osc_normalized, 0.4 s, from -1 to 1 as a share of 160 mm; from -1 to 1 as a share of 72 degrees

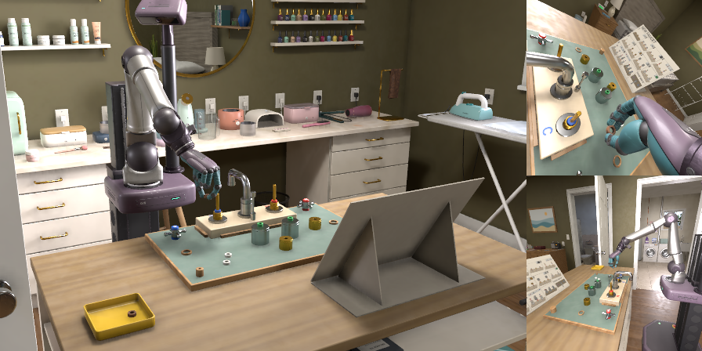R 537 54 157, 2 -1 -100, 74 67 1, 12, tips 15 33 125, 23 61 126, 6 60 125, -10 43 56, -22 42 51. Base. Camera 2002 -533 674, -85 45 -28, 47 89 1

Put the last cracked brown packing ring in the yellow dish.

[0.436, -0.513, 0.001, 0.002, -0.029, -0.272, 1.00, 0.000, 0.000, 0.000, 0.000, 0.000, 0.000, 0.000, 0.000, 0.000, 0.000, 0.000, 0.000, 0.000, 0.000, 0.000, 0.000, 0.000, 0.000]
